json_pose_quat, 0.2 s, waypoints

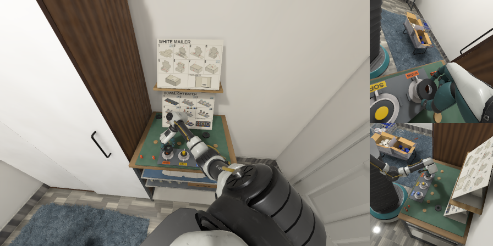R 487 -315 93, 0 1 -100, 20 98 1, 35, tips 15 12 125, 15 79 125, 7 45 63, -10 43 56, -22 42 51. Base. Head -43 42. Camera 54 -62 754, 54 -50 -67, -68 -73 0
{"arm": {"position": [0.487, -0.315, 0.093], "rotation": [0.000, 0.099, 0.995, 0.003], "gripper": 0.035, "thumb": [0.015, 0.012, 0.125], "index": [0.015, 0.079, 0.125], "middle": [0.007, 0.045, 0.063], "ring": [-0.010, 0.043, 0.056], "little": [-0.022, 0.042, 0.051]}, "base": [0.000, 0.000, 0.000], "head": [-0.749, 0.732]}

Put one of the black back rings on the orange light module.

{"arm": {"position": [0.490, -0.305, 0.087], "rotation": [-0.003, 0.069, 0.998, 0.000], "gripper": 0.020, "thumb": [0.016, 0.031, 0.121], "index": [0.017, 0.061, 0.122]}, "base": [0.001, 0.000, 0.000]}
